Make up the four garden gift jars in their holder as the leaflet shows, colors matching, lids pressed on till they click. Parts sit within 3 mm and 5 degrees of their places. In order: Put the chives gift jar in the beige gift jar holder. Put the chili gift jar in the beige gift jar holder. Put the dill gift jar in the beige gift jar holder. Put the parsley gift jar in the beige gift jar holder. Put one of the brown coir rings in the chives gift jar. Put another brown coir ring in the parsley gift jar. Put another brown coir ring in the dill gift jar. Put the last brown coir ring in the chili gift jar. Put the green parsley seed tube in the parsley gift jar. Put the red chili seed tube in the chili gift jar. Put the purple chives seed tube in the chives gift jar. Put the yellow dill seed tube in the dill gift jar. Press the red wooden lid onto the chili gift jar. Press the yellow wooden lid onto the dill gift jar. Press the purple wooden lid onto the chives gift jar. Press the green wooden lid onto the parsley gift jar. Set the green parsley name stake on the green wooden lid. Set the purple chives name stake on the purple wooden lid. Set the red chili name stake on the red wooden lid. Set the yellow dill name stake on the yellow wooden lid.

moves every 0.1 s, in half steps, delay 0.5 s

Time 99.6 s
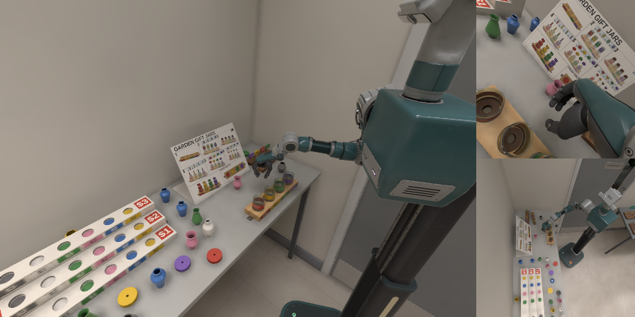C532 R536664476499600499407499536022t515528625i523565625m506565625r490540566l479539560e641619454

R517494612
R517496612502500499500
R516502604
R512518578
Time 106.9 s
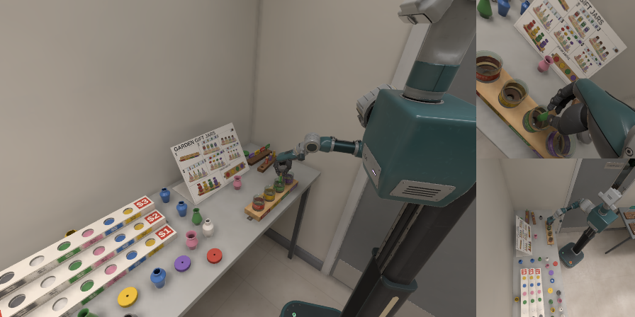C532 R560666478499600503410498543005t515537624i524556625m506558625r490542556l478542551e662611443

R499506498
R499504498
R499502498
hold
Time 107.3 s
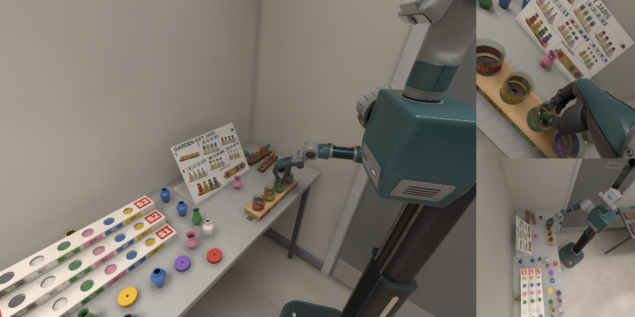C532 R561673478499600505410497543005t515537624i524556625m506558625r490542556l478542551e661614440

hold
hold
R499498498t500507498i499497499m500496498
Rt501500500i500499500m500499500
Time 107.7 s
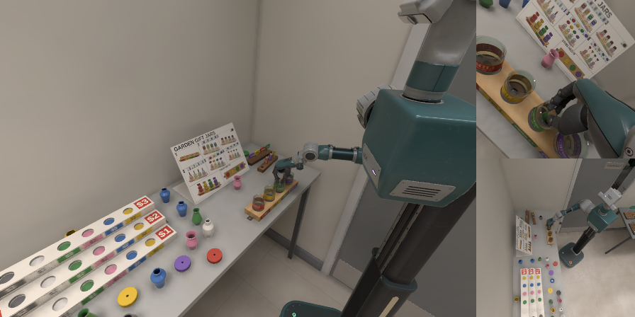C532 R560675478499600505410497543005t515537624i524556625m506558625r490542556l478542551e660614439

R499496498t500499500i500501500m500501500
R499492498t500499500i500502500m500502500
R499476498t500499500i500502500m500503500
R499462503t500498500i500503500m500503500
R495454518500502500500t499495500i500505500m500504500r500500503l500499503
R494458540500504500500m500502500r500499503
R488472569497506499500i499503500r500498507l501498506
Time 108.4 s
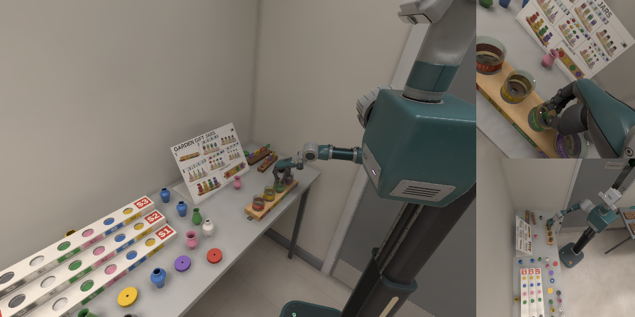C532 R561674478499600505410497543008t516535625i525557626m506559626r490542556l478542551e661614439

R484488595497508499500r500499505l500499503
R483494610497508499500l500500503
R483496612498508501500r500500502l500500502
R483494610498508501500r500500502
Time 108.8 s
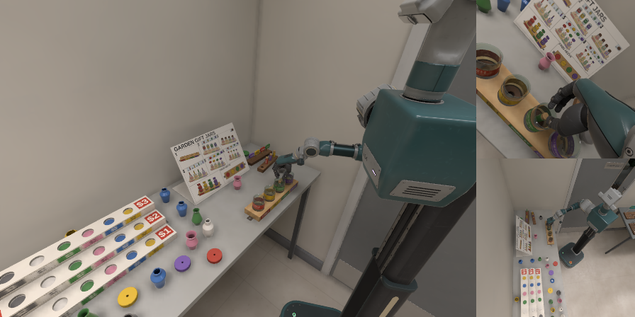C532 R560668480499600505410497544014t516533625i524561626m506563626r490542557l478542551e661613442

R483496610497510499500r500500502
R483494610499510498500r500500502l501500501
R485496610500510500500
R486498607500508500500l500499501
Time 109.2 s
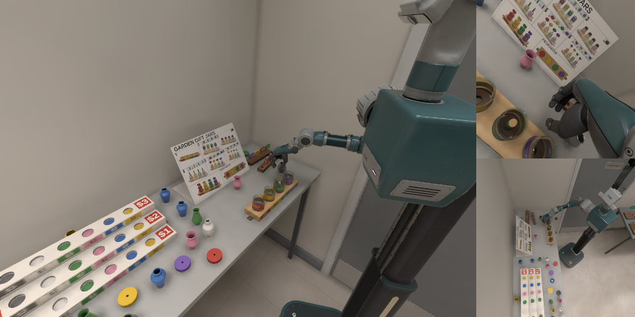C532 R558664497499600503412498548019t515530624i524564626m506564626r490540563l478540556e656609453

R486502601498508501500l500499501
R488516575500506500500
R493534544500504500500
R499540517
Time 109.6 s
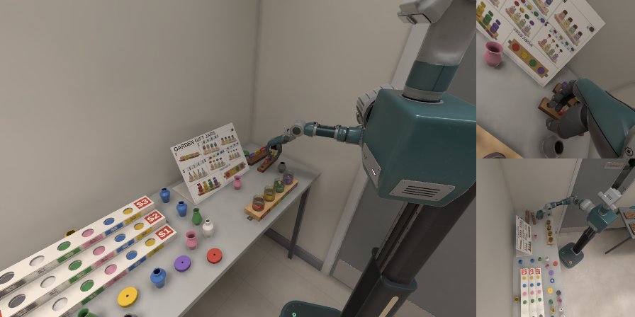C532 R555664520500600501416499554019t515530624i523564626m506564626r490540565l478540558e647606466

R501530504
R501518496
R501506496
hold
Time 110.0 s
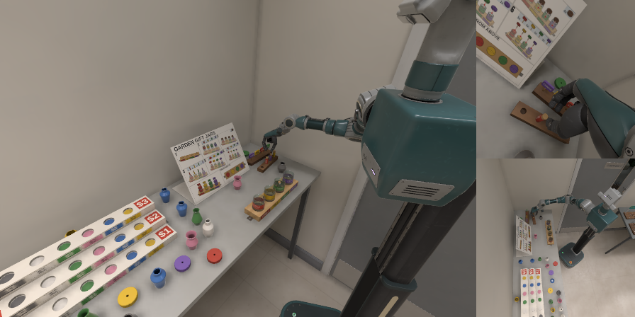C532 R552665540500600500419500558019t515530624i523564626m506564626r490540566l479539560e635602475

hold
hold
hold
hold
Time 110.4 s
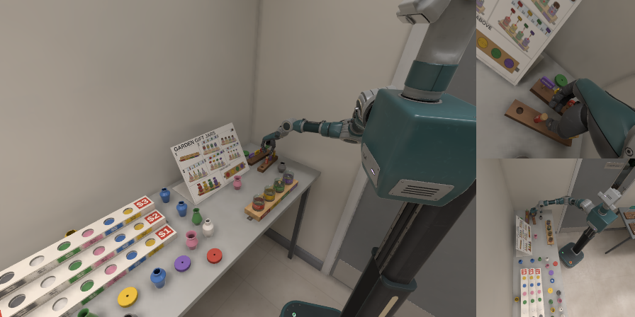C532 R552671543500600500419500559019t515530624i523564626m506564626r490540566l479539560e631605475

R503496495
hold
hold
R503498497
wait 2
R499518498t500498500i500501500m500502500
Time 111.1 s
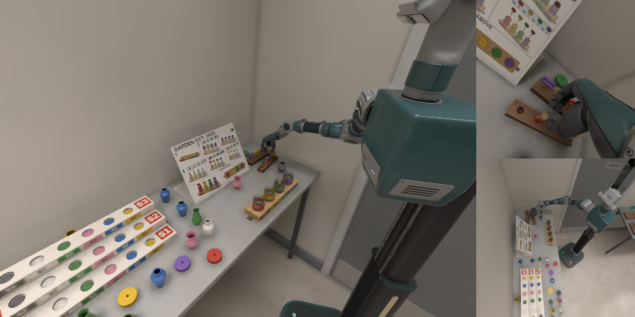C532 R552671543500600500419500559019t515530624i523564626m506564626r490540566l479539560e631605475

R499538496
R501544496t500499500
R499530498
R501516497
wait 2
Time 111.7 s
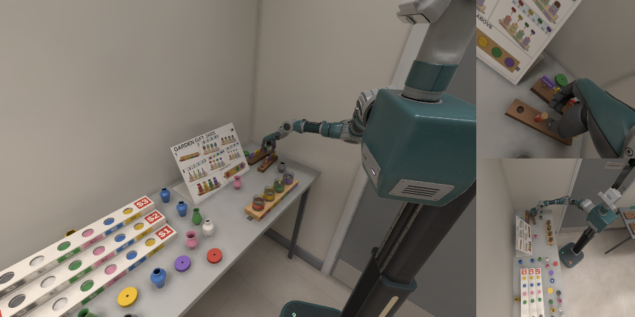C532 R552672543500600500419500559020t515529625i523564626m506564626r490540566l479539560e631605475

hold
Rt500506500i500494500m500494500
hold
Rt500506500i500494500m500494500
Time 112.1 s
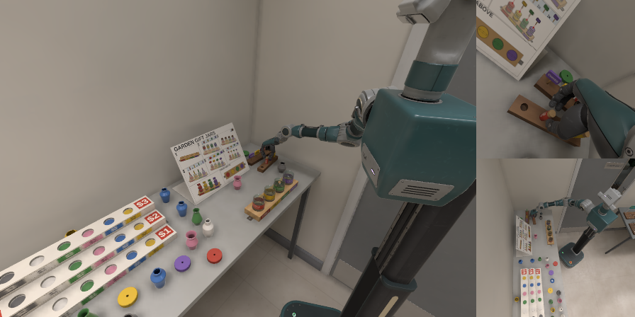C532 R552679543500600500419500559022t515528625i523565626m506566626r490540566l479539560e628608474

Rt500505500i500494500m500494500
Rt500505500i500494500m500494500
Rt500502499i500498499m500498499
Rt501508497i499497498m500497498r500500499l500500499
Rt502514495i499495497m500495496r500500497l501500497
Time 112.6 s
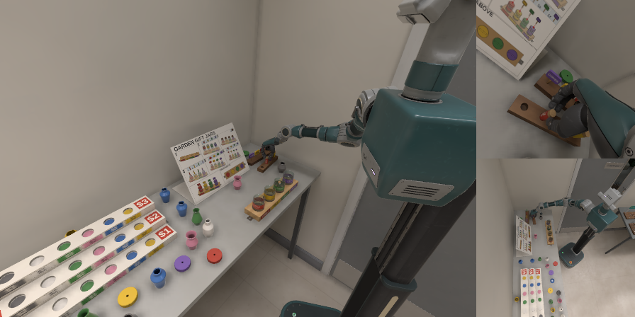C532 R552679543500600500419500559014t515532625i524561626m506561626r490540566l479539560e628608474

Rt502516494i498493497m500493496
R501498496t502515495r500500497l501501497
R501488496m499493497r500500497l501500497
R501470497l500500498
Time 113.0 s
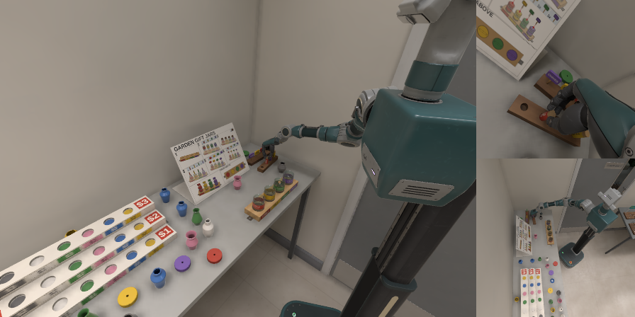C532 R552679543500600500419500559008t515534625i524557626m506557626r490540566l479539560e628608474

R502452493r500500497l500500498
R499442484500498500500
R495448458500494500500r499500497l500501498
R487458426500488500500
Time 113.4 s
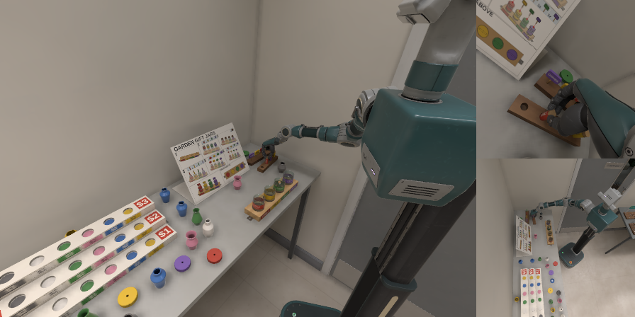C532 R552679543500600500419500559006t515536624i524557625m507558625r491540563l479539557e628608474

R483470400500484500500
R479474389500480500500t501514495r500501499l500501499
R478478385500478500500
R477478383500478500500
